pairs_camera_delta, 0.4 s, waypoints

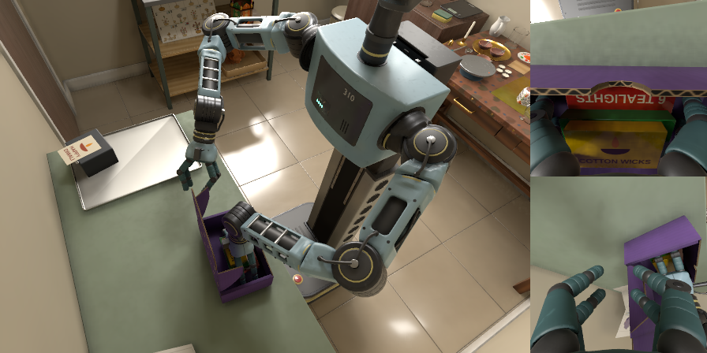R -193 28 923, -19 94 30, 98 21 -5, 38, tips 19 -27 131, 19 27 131, -19 25 131, -19 -27 131. L -78 234 964, -7 59 81, 38 77 -52, 112, tips 19 85 119, 19 -84 120, -19 -84 120, -19 85 119. Base. Camera 1723, 7 -59 -81

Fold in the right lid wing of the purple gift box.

R: position x=+21 y=+27 z=-17 rotation rx=-4.6 ry=-4.5 rz=-5.1 grip=+10 thumb thumb_x=+0 thumb_y=-5 thumb_z=+0 index index_x=+0 index_y=+5 index_z=+0 middle middle_x=+0 middle_y=+15 middle_z=+0 ring ring_x=+0 ring_y=-5 ring_z=+0 | L: position x=+1 y=+5 z=+5 rotation rx=+0.0 ry=+0.4 rz=-0.3 thumb thumb_x=-1 thumb_y=-2 thumb_z=+1 index index_x=+0 index_y=+1 index_z=+0 middle middle_x=+0 middle_y=+0 middle_z=+0 ring ring_x=+0 ring_y=-1 ring_z=+1 | base forward=+0 left=+1 turn_left=+0.0
